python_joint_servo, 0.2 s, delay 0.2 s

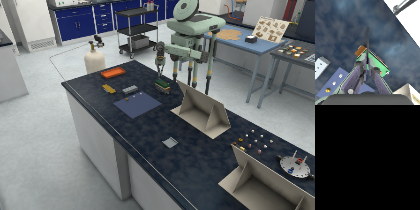R joints -87 103 64 129 63 101 -90, 533 103 135, 0 0 -100, -67 74 0, 4. Torso joints 610. Base. Camera 1719 1460 1027, -54 -63 -56, -76 65 0
arm.servo_j([-1.515, 1.804, 1.110, 2.259, 1.093, 1.760, -1.576])
arm.gripper.move(0.004)
torso.move(0.610)
base.move(0.000, 0.000, 0.000)

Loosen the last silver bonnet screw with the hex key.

arm.servo_j([-1.531, 1.733, 1.104, 2.202, 1.149, 1.836, -0.607])
arm.gripper.move(0.000)
